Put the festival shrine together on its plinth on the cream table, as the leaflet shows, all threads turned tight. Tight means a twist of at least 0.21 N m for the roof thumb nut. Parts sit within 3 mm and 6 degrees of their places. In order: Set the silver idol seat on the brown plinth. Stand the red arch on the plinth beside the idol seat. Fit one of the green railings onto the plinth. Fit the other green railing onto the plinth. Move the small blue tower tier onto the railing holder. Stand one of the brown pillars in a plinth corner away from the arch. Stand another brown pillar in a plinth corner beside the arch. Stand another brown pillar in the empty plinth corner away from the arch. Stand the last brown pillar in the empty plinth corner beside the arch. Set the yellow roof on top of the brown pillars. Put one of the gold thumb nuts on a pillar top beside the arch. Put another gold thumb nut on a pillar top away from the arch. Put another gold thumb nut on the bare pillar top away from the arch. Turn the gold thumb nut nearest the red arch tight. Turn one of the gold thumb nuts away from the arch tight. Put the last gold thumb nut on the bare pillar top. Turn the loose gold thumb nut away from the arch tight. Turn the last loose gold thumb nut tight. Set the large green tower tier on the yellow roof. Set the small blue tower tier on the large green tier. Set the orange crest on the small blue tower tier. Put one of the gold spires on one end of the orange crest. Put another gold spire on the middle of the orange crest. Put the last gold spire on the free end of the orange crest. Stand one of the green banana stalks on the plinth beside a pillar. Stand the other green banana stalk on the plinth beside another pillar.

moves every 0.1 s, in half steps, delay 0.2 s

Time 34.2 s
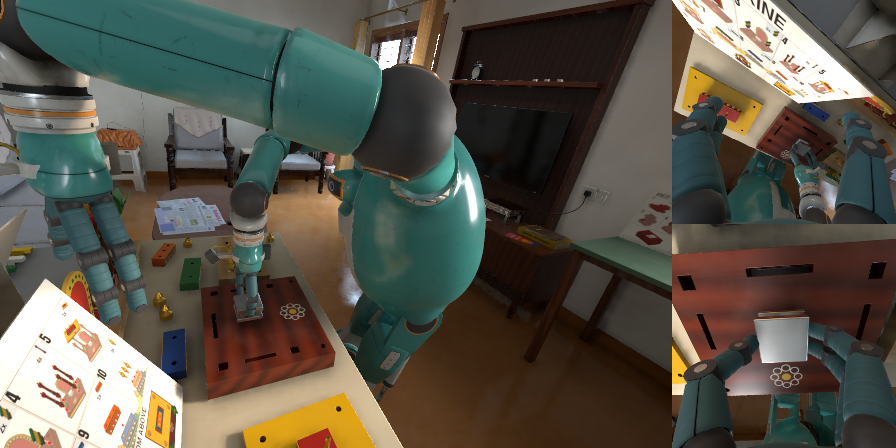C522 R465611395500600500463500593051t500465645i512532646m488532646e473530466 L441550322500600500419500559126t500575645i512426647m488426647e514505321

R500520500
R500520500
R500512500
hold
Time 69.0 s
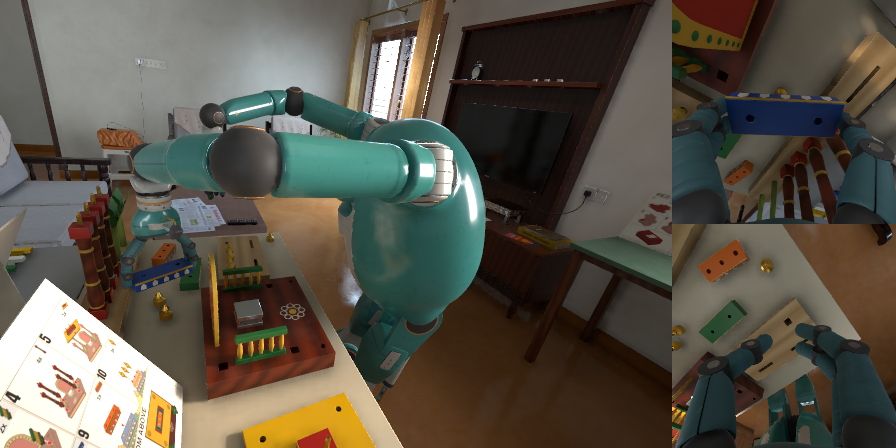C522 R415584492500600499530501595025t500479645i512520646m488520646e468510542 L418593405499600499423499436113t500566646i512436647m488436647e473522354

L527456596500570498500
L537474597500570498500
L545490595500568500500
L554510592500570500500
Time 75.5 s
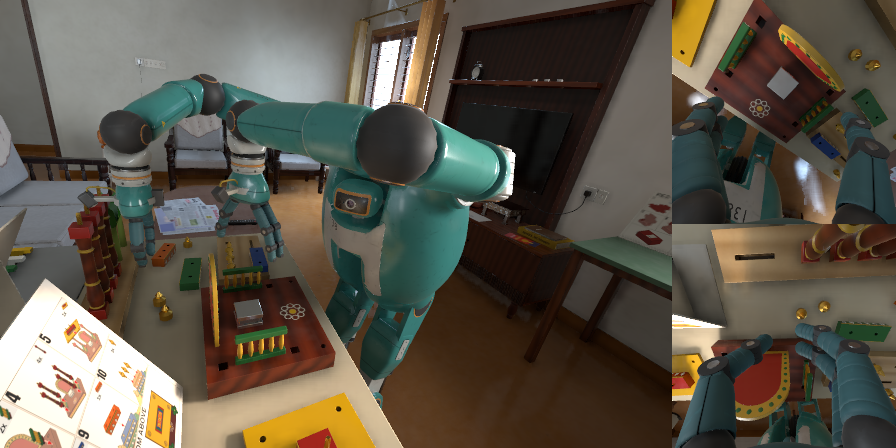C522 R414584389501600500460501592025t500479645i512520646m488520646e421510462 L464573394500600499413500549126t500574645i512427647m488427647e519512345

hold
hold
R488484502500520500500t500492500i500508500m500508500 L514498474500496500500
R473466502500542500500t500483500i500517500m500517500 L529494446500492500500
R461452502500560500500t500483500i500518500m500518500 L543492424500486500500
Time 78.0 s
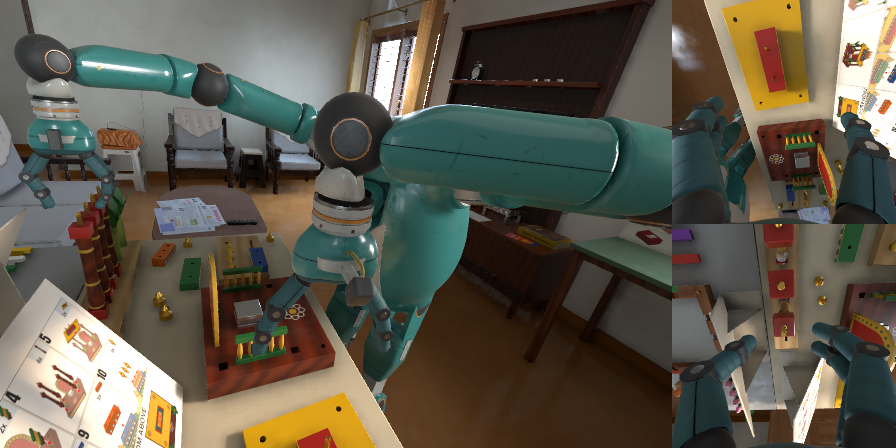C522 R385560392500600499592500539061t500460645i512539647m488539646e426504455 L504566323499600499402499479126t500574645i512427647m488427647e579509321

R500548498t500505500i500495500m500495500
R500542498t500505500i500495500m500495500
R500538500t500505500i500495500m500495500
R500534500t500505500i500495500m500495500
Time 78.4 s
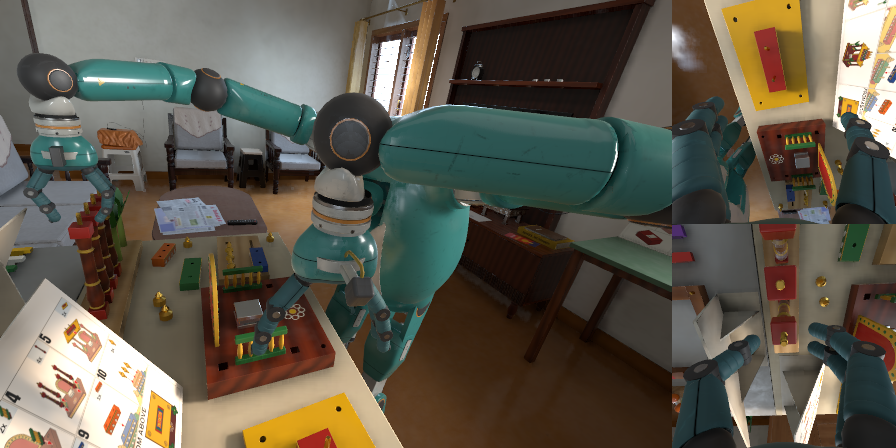C522 R385570391500600500592500539050t500466645i512533647m488533646e425508455 L504566323499600499402499479126t500574645i512427647m488427647e579509321

R500522500t500505500i500495500m500495500
Rt500505500i500495500m500495500
Rt500505500i500495500m500495500
Rt500505500i500495500m500495500
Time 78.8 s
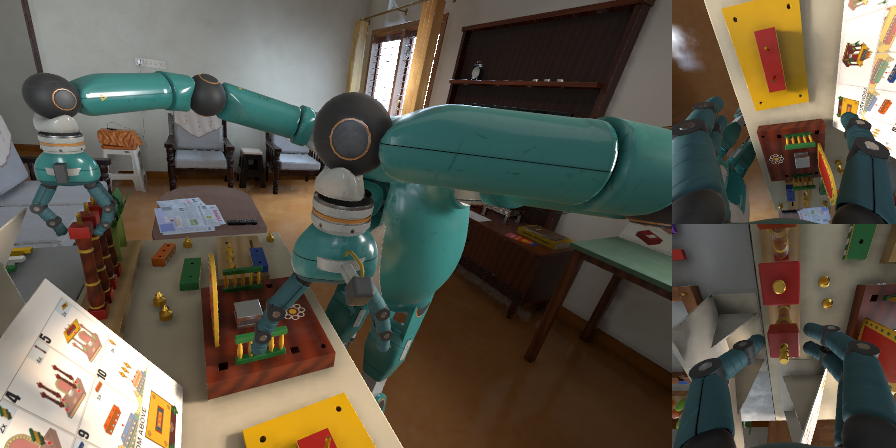C522 R385574391500600500592500539038t500472645i512527647m488527646e424510455 L504566323499600499402499479126t500574645i512427647m488427647e579509321

Rt500505500i500495500m500495500
Rt500505500i500495500m500495500
Rt500502500i500495500m500495500
Rt500504499i500497499m500497499
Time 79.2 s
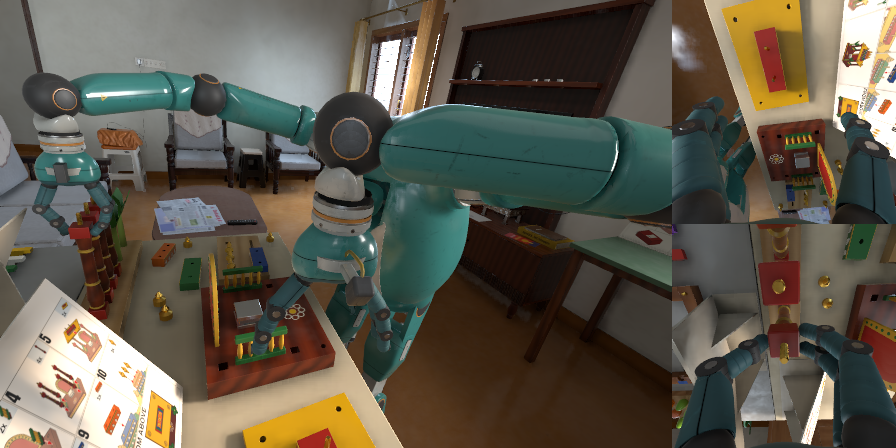C522 R385574391500600500592500539029t500476646i512523647m488523647e424510455 L504566323499600499402499479126t500574645i512427647m488427647e579509321

Rt500513495i500490497m500491497
Rt500522491i500484494m500485494
R498496500t500524490i500483494m500483494
R500478500i500482493m500483494e507484497
R502456498
R511432494500496500500
R524420488500490500500
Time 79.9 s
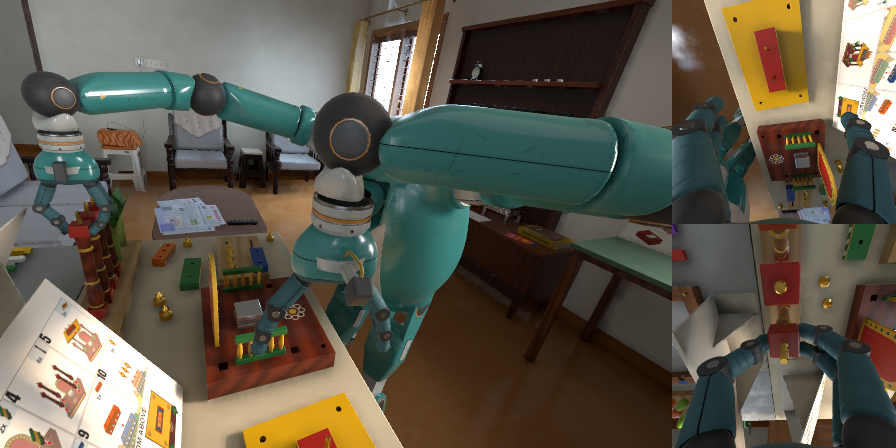C522 R385571391500600500592500539026t500478645i512521646m488521646e425507455 L504566323499600499402499479126t500574645i512427647m488427647e579508321

R546414477500484500500
R566422468500478500500
R579432462502474500500
R581438461502472500500
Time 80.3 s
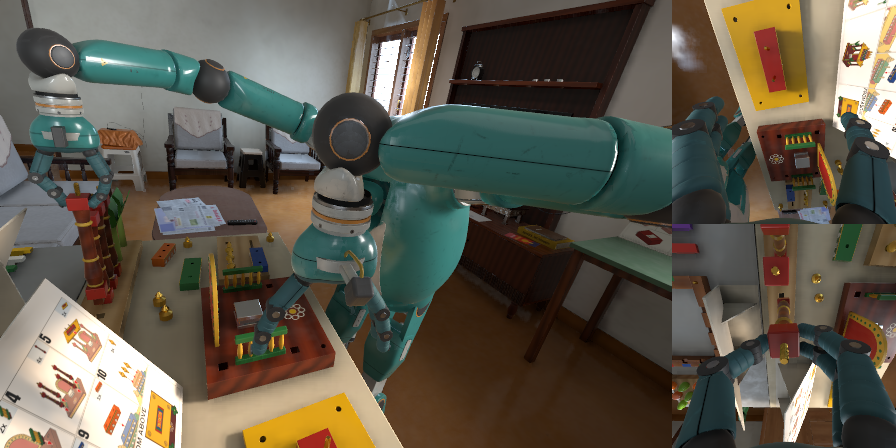C522 R392554388500600500588500547026t500478645i512521646m488521646e429499453 L504566323499600499402499479126t500574645i512427647m488427647e579508321

R584442457500468500500
R584442457500464500500
R585444461500460498500
R589446464500456498500
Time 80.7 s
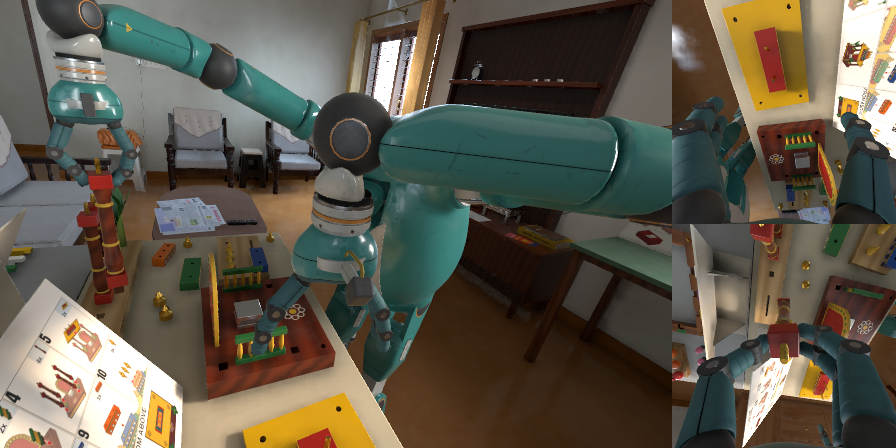C522 R412539378499600500573501568026t500478645i512521646m488521646e435492448 L504566323499600499402499479126t500574645i512427647m488427647e579509321

R594452469500452500500
R598454471500448500500
R599462480500448500500
R604468485500448498500e531472487
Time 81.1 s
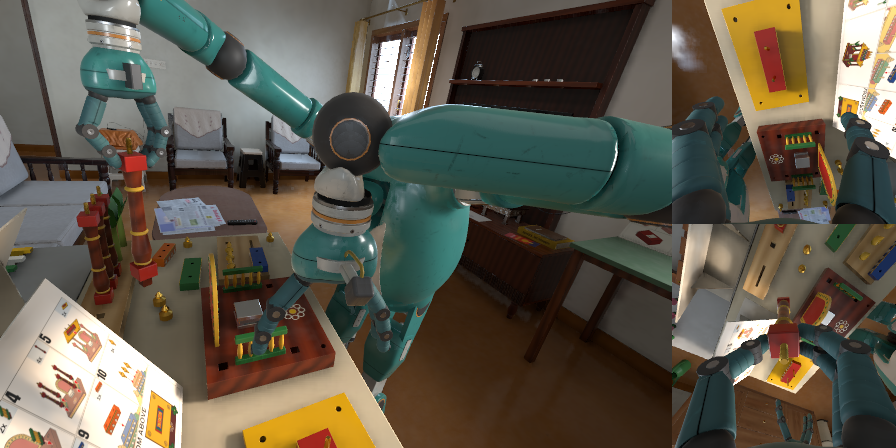C522 R432528371499600500545500589026t500478645i512521646m488521646e441486443 L504566323499600499402499479126t500574645i512427647m488427647e579508321

R607474491500450498500
R608480497500454500500
R609486504500456500500
R608492510500458500500
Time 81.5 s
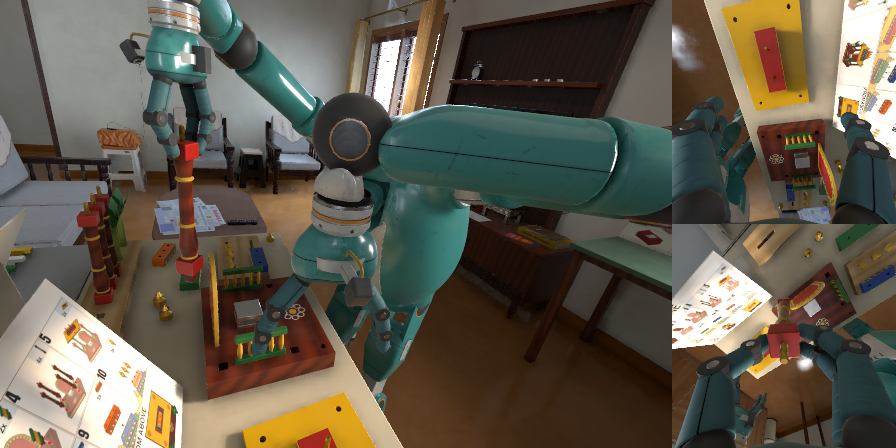C522 R452523369500600500513500599026t500478645i512521646m488521646e447481441 L504566323499600499402499479126t500574645i512427647m488427647e579509321

R609498514500462498500
R607502515500468498500
R603520515500472498500
R593540513500476500500
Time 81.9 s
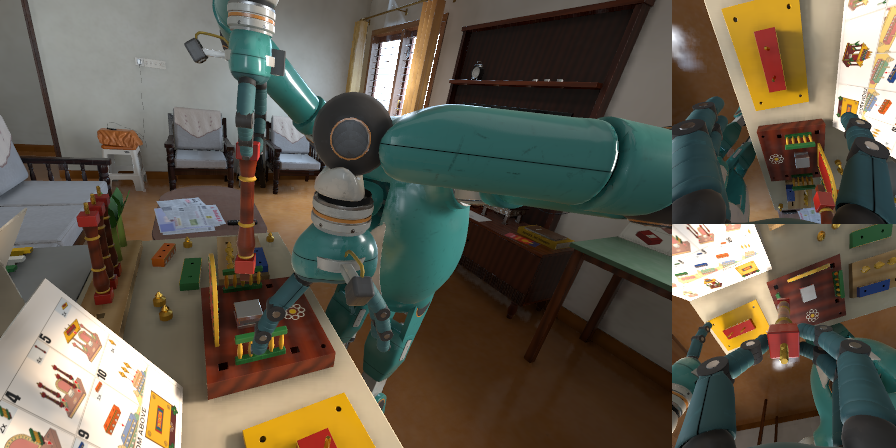C522 R476522371499600500483500599026t500478645i512521646m488521646e452478440 L504566323499600499402499479126t500574645i512427647m488427647e579509321

R569570509500478500500
R540592504500482498500e491528482
R518604503500490498500e484534483
R506604501500496500500e482538485
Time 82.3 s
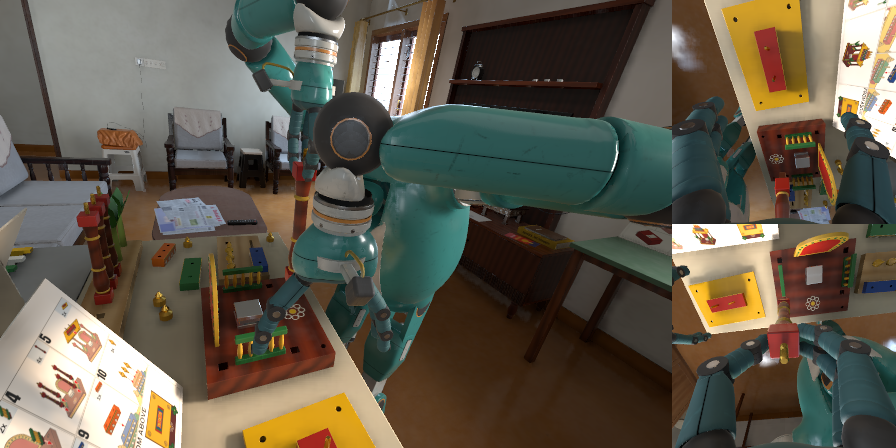C522 R494536374499600500465500594026t500478645i512521646m488521646e453481436 L504566323499600499402499479126t500574645i512427647m488427647e579509321

R500600500e483542483
R500586500e486536486
R500564500e492526489
R498542500e495518493
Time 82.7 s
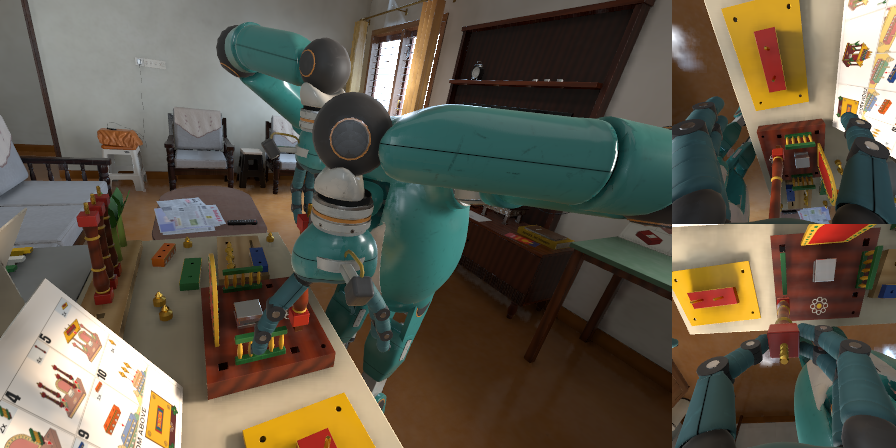C522 R495555374499600500463500593026t500478645i512521646m488521646e450489432 L504566323499600499402499479126t500574645i512427647m488427647e579509321

R498518500e496508499
R500506500e498504500
Re498502500
R500500500
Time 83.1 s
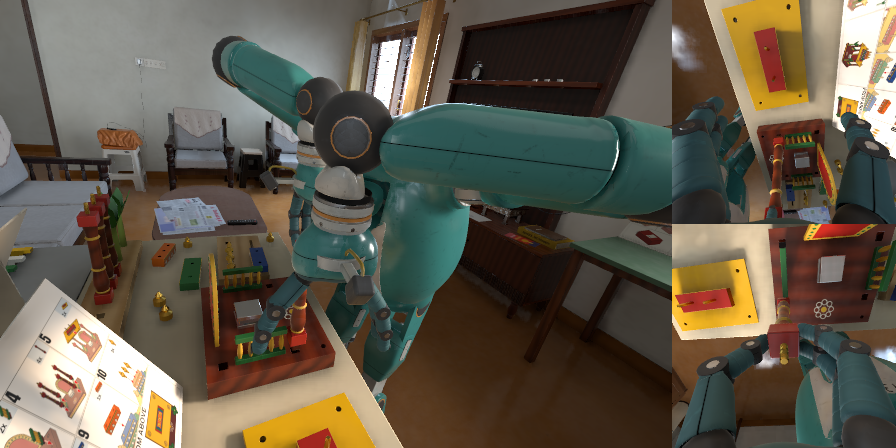C522 R495563374499600500463500593026t500478645i512521646m488521646e449491431 L504566323499600499402499479126t500574645i512427647m488427647e579509321

hold
hold
hold
hold
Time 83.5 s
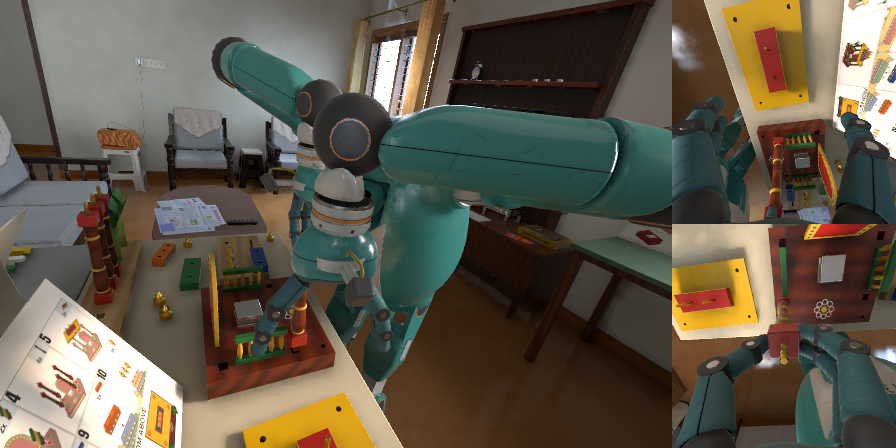C522 R495563374499600500463500593026t500478645i512521646m488521646e449491431 L504566323499600499402499479126t500574645i512427647m488427647e579509321

R499502506
R498506510
R497510508
R498510502
R500510500
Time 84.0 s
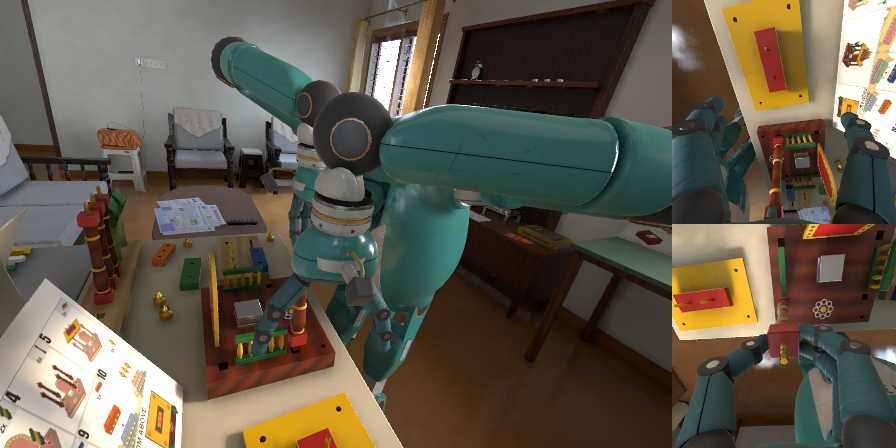C522 R494565375500600500463500593026t500478645i512521646m488521646e448492432 L504566323499600499402499479126t500574645i512427647m488427647e579509321

R502512500
R500514500
R500518500
R500520500
